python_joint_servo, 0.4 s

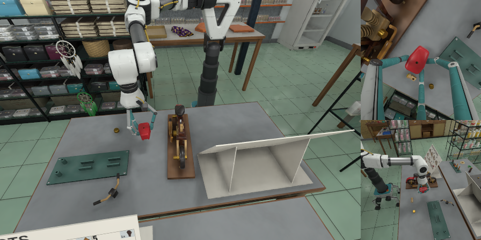R joints 89 48 -102 56 97 -78 93, 669 -520 906, 0 1 -100, 8 -100 -1, 41, tips 0 -43 200, 17 9 200, -15 11 200. Torso joints 399. Base. Camera 1154 -423 1411, -71 11 -69, 15 99 0
arm.servo_j([1.551, 0.839, -1.776, 0.982, 1.689, -1.354, 1.622])
arm.gripper.move(0.041)
arm.move_thumb(0.000, -0.043, 0.200)
arm.move_index(0.017, 0.009, 0.200)
arm.move_middle(-0.015, 0.011, 0.200)
torso.move(0.399)
base.move(0.000, 0.000, 0.000)

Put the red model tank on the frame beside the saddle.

arm.servo_j([1.655, 0.820, -1.738, 1.080, 1.687, -1.481, 0.891])
arm.gripper.move(0.027)
arm.move_thumb(0.000, -0.021, 0.196)
arm.move_index(0.015, -0.005, 0.197)
arm.move_middle(-0.010, -0.007, 0.195)
torso.move(0.398)
